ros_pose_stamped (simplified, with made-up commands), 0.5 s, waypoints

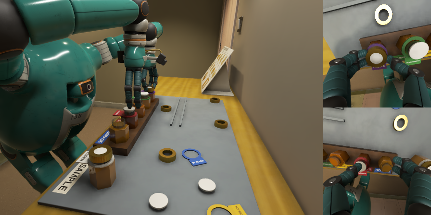R 440 -132 152, -1 0 -100, 29 -96 0, 68, tips 0 -43 146, 12 42 147, -12 42 147. L 366 180 101, 0 1 -100, -13 -99 -1, 39, tips 0 28 145, 12 -28 146, -12 -28 146. Base. Camera 664 -628 330, -26 90 -36, 96 29 2
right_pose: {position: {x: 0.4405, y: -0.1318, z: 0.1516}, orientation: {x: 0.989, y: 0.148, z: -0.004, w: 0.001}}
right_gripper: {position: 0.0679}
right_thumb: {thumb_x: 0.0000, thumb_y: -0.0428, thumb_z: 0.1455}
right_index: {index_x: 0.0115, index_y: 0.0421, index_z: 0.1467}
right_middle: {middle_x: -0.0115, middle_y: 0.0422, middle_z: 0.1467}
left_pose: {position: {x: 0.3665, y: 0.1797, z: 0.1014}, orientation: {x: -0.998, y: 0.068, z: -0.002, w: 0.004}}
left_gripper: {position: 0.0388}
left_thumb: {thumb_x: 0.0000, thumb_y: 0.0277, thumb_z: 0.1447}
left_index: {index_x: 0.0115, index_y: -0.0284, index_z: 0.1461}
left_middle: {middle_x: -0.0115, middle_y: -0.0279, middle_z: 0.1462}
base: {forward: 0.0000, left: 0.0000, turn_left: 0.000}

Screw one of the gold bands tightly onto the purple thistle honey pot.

right_pose: {position: {x: 0.4406, y: -0.1318, z: 0.1516}, orientation: {x: 0.989, y: 0.148, z: -0.004, w: 0.001}}
right_gripper: {position: 0.0685}
right_thumb: {thumb_x: 0.0000, thumb_y: -0.0430, thumb_z: 0.1455}
right_index: {index_x: 0.0115, index_y: 0.0425, index_z: 0.1467}
right_middle: {middle_x: -0.0115, middle_y: 0.0418, middle_z: 0.1467}
left_pose: {position: {x: 0.3663, y: 0.1798, z: 0.1012}, orientation: {x: -0.973, y: 0.230, z: 0.001, w: 0.005}}
left_gripper: {position: 0.0241}
left_thumb: {thumb_x: 0.0000, thumb_y: -0.0024, thumb_z: 0.1319}
left_index: {index_x: 0.0115, index_y: -0.0046, index_z: 0.1390}
left_middle: {middle_x: -0.0115, middle_y: -0.0030, middle_z: 0.1382}
